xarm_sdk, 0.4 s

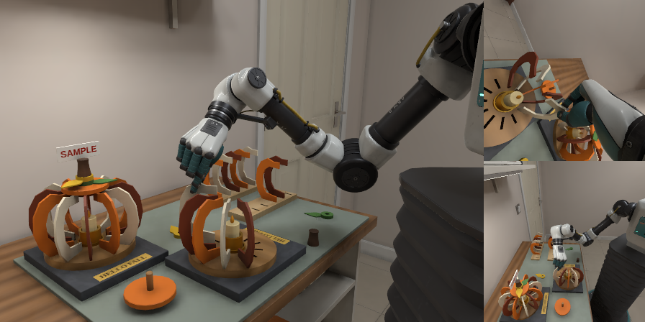R 505 -229 177, 35 3 -94, 20 98 10, 0, tips 15 39 125, 16 54 126, 7 44 65, -10 42 58, -22 41 53. Base. Camera 413 511 422, 0 -97 -25, -100 0 1
arm.set_servo_cartesian([504.7, -228.7, 176.6, 173.8, 19.6, 166.5])
arm.set_gripper_position(0)
arm.move_thumb(14.9, 38.8, 124.8)
arm.move_index(16.1, 54.2, 126.2)
arm.move_middle(6.6, 43.8, 65.1)
arm.move_ring(-10.3, 42.0, 58.0)
arm.move_little(-21.6, 40.5, 52.6)
base.move(0.0, 0.0, 0.0)

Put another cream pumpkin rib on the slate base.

arm.set_servo_cartesian([505.3, -229.0, 172.4, 173.8, 19.6, 166.4])
arm.move_thumb(16.0, 46.7, 122.5)
arm.move_index(17.6, 46.1, 124.0)
arm.move_middle(6.6, 43.8, 64.9)
arm.move_ring(-10.4, 42.2, 57.8)
arm.move_little(-21.3, 40.5, 52.5)
base.move(0.0, -0.1, 0.0)
